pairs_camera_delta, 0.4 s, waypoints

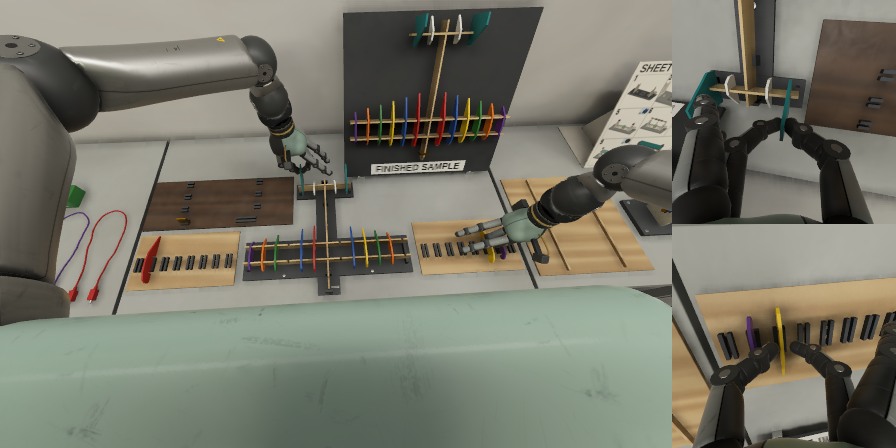R 425 53 689, -14 46 88, -99 -1 -15, 12, tips 0 -15 145, 23 102 129, 0 14 147, -23 102 129. L -103 -156 729, 14 44 89, -99 11 11, 0, tips 0 8 144, 23 -84 143, 0 -8 146, -23 -78 145. Base. Camera 683, 0 -45 -90

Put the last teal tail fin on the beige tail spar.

R: position x=+0 y=+3 z=+7 rotation rx=+0.1 ry=+0.0 rz=+0.0 grip=-1 thumb thumb_x=+0 thumb_y=+0 thumb_z=+0 index index_x=+0 index_y=+0 index_z=+0 middle middle_x=+0 middle_y=+0 middle_z=+0 ring ring_x=+0 ring_y=+0 ring_z=+1 | L: position x=+0 y=+4 z=+10 rotation rx=+0.1 ry=+0.0 rz=+0.0 grip=+1 thumb thumb_x=+0 thumb_y=-19 thumb_z=-10 index index_x=+0 index_y=-4 index_z=-3 middle middle_x=+0 middle_y=+30 middle_z=-18 ring ring_x=+0 ring_y=+0 ring_z=+0 | base forward=+0 left=+0 turn_left=+0.0
